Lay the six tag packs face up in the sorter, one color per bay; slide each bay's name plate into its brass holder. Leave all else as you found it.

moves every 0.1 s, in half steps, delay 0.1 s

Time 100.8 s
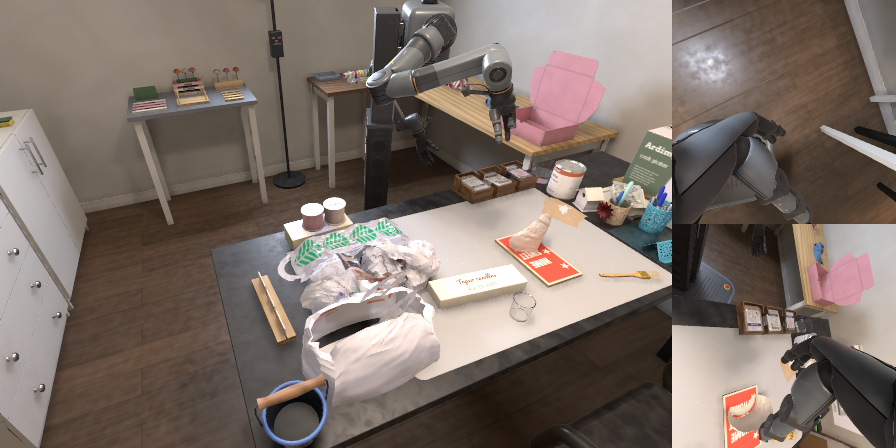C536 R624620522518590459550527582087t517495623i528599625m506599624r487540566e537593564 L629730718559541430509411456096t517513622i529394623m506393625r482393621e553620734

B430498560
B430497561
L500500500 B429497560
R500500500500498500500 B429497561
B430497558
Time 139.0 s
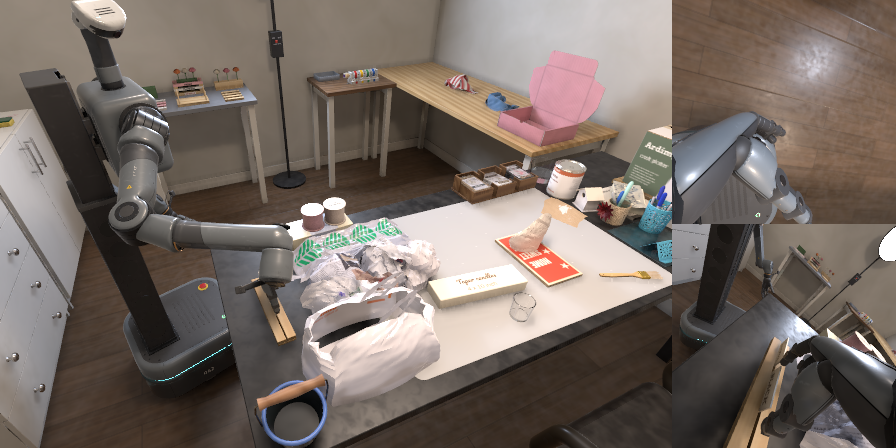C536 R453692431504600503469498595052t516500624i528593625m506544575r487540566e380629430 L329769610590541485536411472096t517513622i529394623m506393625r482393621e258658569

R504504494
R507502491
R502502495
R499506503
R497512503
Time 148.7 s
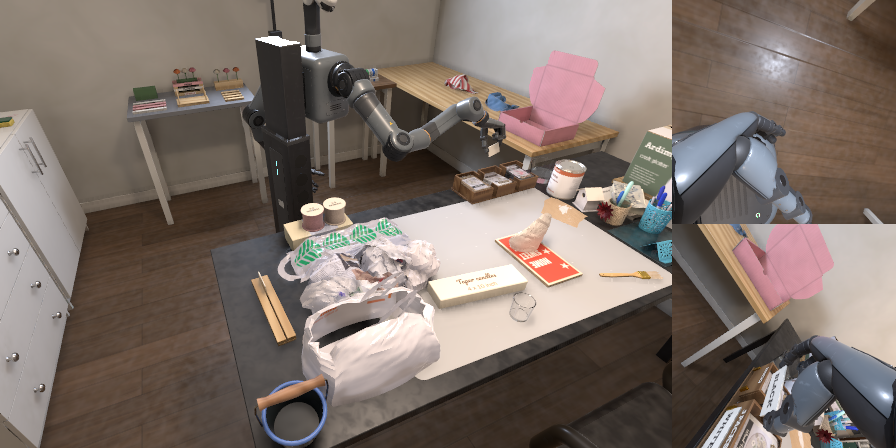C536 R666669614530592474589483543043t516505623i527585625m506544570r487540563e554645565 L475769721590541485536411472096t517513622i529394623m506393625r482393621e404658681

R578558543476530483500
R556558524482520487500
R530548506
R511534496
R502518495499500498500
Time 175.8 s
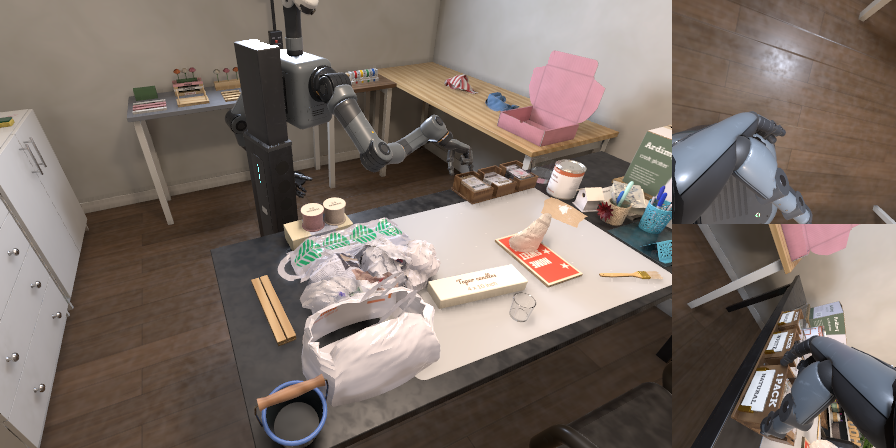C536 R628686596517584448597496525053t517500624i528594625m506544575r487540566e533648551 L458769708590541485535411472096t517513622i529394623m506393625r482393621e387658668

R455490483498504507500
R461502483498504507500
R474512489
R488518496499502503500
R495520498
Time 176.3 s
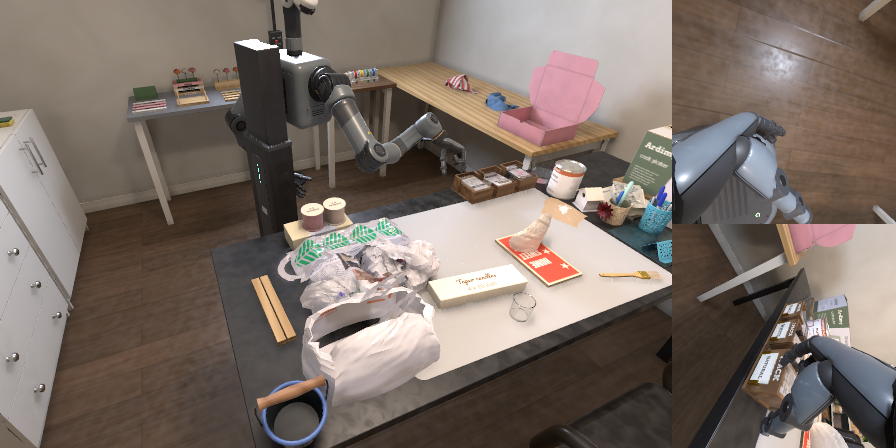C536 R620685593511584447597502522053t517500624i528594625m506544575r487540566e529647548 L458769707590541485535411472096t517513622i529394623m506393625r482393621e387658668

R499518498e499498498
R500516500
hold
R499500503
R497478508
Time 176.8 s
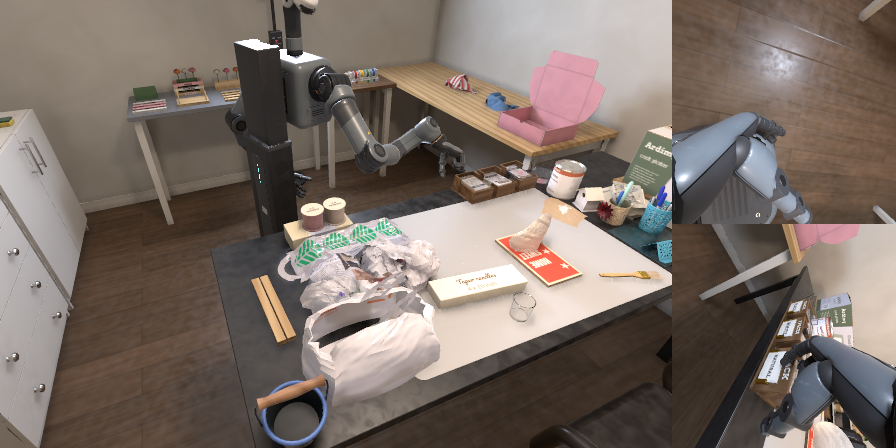C536 R619689593510584446598502522053t517500624i528594625m506544575r487540566e528648548 L458769707590541485535411472096t517513622i529394623m506393625r482393621e387658668

R491456521
R483434545
R473424568
R469426581
R471436575e544504543
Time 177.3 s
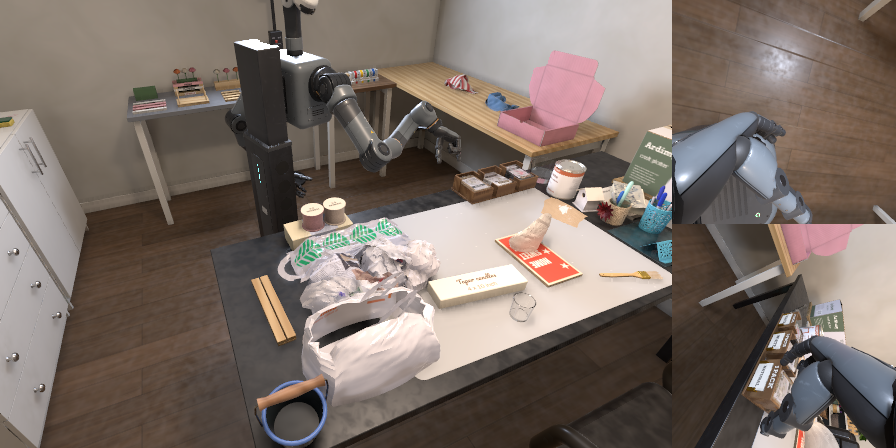C536 R615674604511584446598502522053t517500624i528594625m506544575r487540566e533648551 L458769707590541485535411472096t517513622i529394623m506393625r482393621e387658668

R479454555e536500533
R486470535
R493486516
R500496504
hold
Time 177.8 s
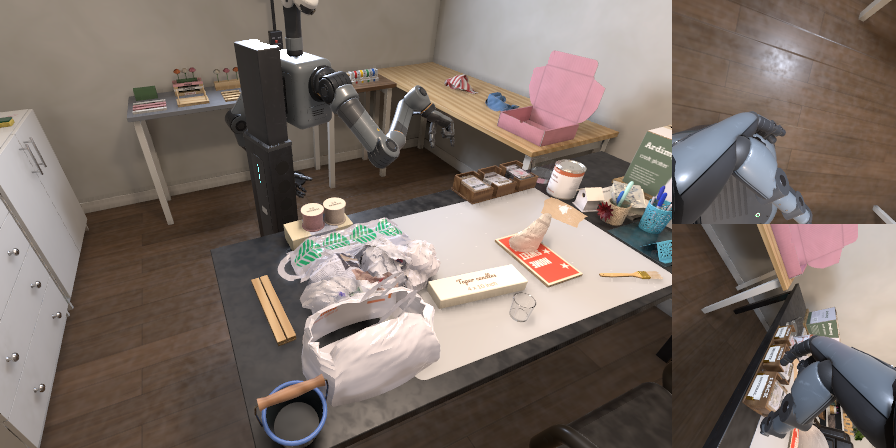C536 R610665615510584446598502522053t517500624i528594625m506544575r487540566e540649559 L458769707590541485535411472096t517513622i529394623m506393625r482393621e386658668

hold
hold
hold
hold
hold
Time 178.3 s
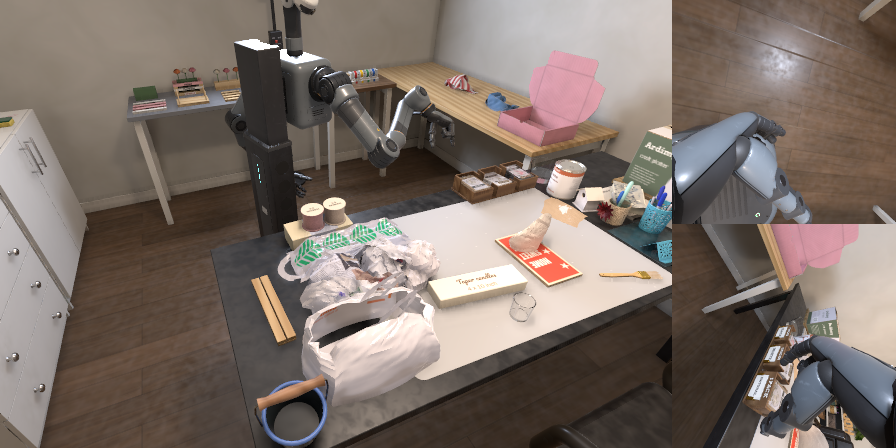C536 R611665615510584446598502522053t517500624i528594625m506544575r487540566e541649559 L458769707590541485535411472096t517513622i529394623m506393625r482393621e386658668

hold
hold
hold
hold
hold
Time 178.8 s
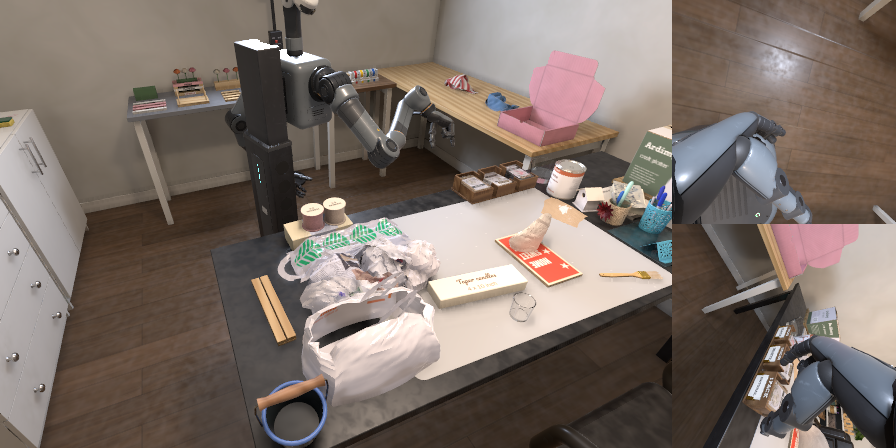C536 R611665615510584446598502522053t517500624i528594625m506544575r487540566e541649559 L458769707590541485535411472096t517513622i529394623m506393625r482393621e386658668

done
